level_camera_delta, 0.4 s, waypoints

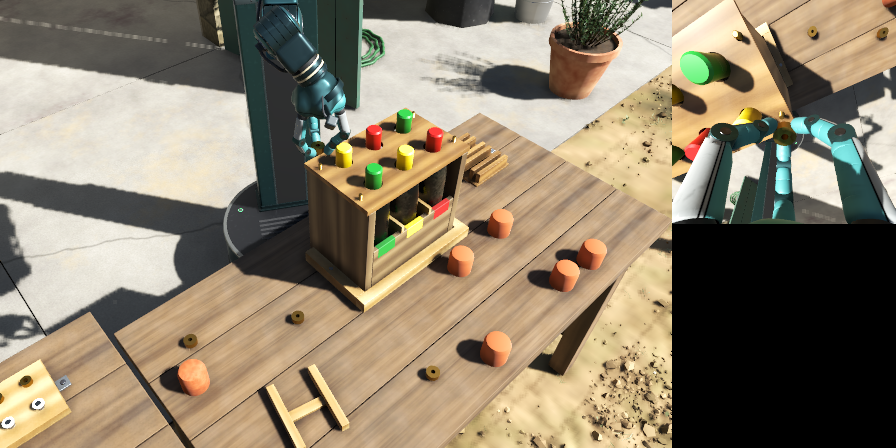R -35 704 894, -2 100 0, -97 -1 25, 21, tips 0 -18 151, 16 9 151, -17 10 151. Base. Camera 1037, 0 72 70, 100 0 0

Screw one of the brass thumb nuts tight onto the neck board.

R503503501501500500485t500509496i485493492m516488491 B500500500
